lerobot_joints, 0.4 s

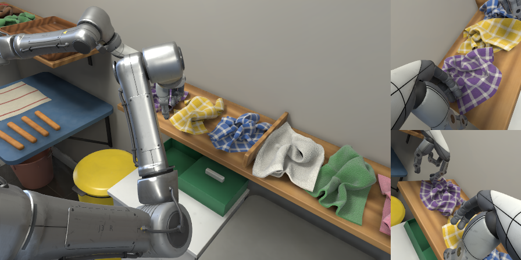R joints 44 18 -25 117 34 -99 21, 639 -51 1170, 7 4 -100, 81 57 8, 45, tips 14 20 134, 25 81 135, 7 81 135, -11 43 71. L joints 52 47 -44 109 52 -75 35, 694 168 1129, -2 1 -100, -90 45 2, 34, tips 15 -26 134, 26 -76 135, 7 -76 135, -11 -43 72. Torso joints 876. Base. Camera 137 -571 1637, 62 51 -60, 67 -74 7
{"right_j1.pos": 43.8, "right_j2.pos": 18.2, "right_j3.pos": -25.1, "right_j4.pos": 117.0, "right_j5.pos": 33.7, "right_j6.pos": -98.7, "right_j7.pos": 21.0, "right_grip.pos": 43, "right_thumb_x.pos": 13.7, "right_thumb_y.pos": 20.5, "right_thumb_z.pos": 133.8, "right_index_x.pos": 25.4, "right_index_y.pos": 81.2, "right_index_z.pos": 135.1, "right_middle_x.pos": 6.8, "right_middle_y.pos": 81.3, "right_middle_z.pos": 134.9, "right_ring_x.pos": -10.8, "right_ring_y.pos": 43.3, "right_ring_z.pos": 70.9, "left_j1.pos": 51.9, "left_j2.pos": 47.5, "left_j3.pos": -44.0, "left_j4.pos": 108.7, "left_j5.pos": 52.2, "left_j6.pos": -75.4, "left_j7.pos": 34.7, "left_grip.pos": 32, "left_thumb_x.pos": 14.5, "left_thumb_y.pos": -26.0, "left_thumb_z.pos": 134.3, "left_index_x.pos": 25.5, "left_index_y.pos": -75.8, "left_index_z.pos": 135.4, "left_middle_x.pos": 7.0, "left_middle_y.pos": -75.9, "left_middle_z.pos": 135.2, "left_ring_x.pos": -10.9, "left_ring_y.pos": -43.3, "left_ring_z.pos": 71.6, "t1.pos": 876.0, "forward.pos": 0.0, "left.pos": 0.0, "turn_left.pos": 0.0}

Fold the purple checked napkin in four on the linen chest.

{"right_j1.pos": 44.3, "right_j2.pos": 17.5, "right_j3.pos": -25.6, "right_j4.pos": 116.2, "right_j5.pos": 33.0, "right_j6.pos": -98.3, "right_j7.pos": 21.5, "right_grip.pos": 43, "right_thumb_x.pos": 13.5, "right_thumb_y.pos": 21.2, "right_thumb_z.pos": 134.4, "right_index_x.pos": 25.4, "right_index_y.pos": 81.3, "right_index_z.pos": 135.1, "right_middle_x.pos": 6.7, "right_middle_y.pos": 81.5, "right_middle_z.pos": 134.8, "right_ring_x.pos": -10.9, "right_ring_y.pos": 43.9, "right_ring_z.pos": 70.3, "left_j1.pos": 52.5, "left_j2.pos": 46.6, "left_j3.pos": -44.8, "left_j4.pos": 107.3, "left_j5.pos": 52.0, "left_j6.pos": -75.6, "left_j7.pos": 34.2, "left_grip.pos": 33, "left_thumb_x.pos": 14.0, "left_thumb_y.pos": -25.9, "left_thumb_z.pos": 134.3, "left_index_x.pos": 25.5, "left_index_y.pos": -75.6, "left_index_z.pos": 135.0, "left_middle_x.pos": 7.0, "left_middle_y.pos": -75.9, "left_middle_z.pos": 134.8, "left_ring_x.pos": -10.9, "left_ring_y.pos": -43.4, "left_ring_z.pos": 71.6, "t1.pos": 876.0, "forward.pos": 0.1, "left.pos": 0.1, "turn_left.pos": 0.0}
